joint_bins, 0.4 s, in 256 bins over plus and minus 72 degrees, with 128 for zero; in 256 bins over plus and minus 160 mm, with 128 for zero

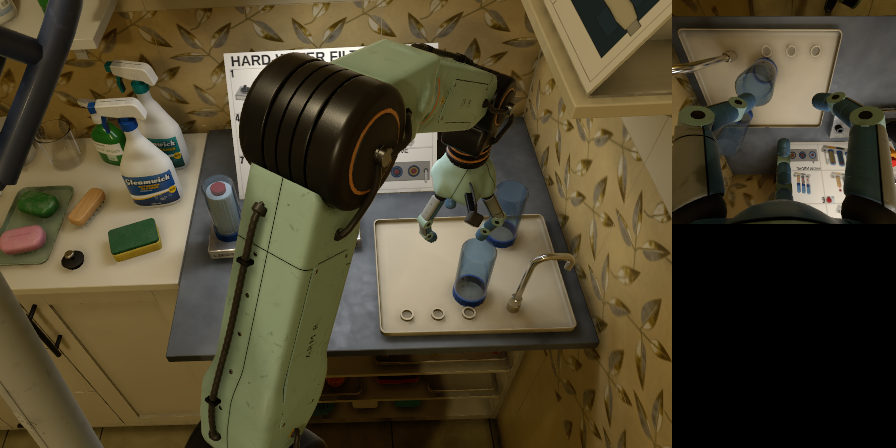R joints 14 14 103 3 55 -98, 442 -110 194, 0 0 -100, 14 99 0, 72, tips 0 -44 146, 38 22 146, -38 22 146. Torso joints 280. Base. Camera -166 -179 910, 58 27 -77, 37 -93 -4

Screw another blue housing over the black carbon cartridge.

136 132 124 129 129 94 130 128 128 128 128 128 128 128 128 128 128 128 128 128
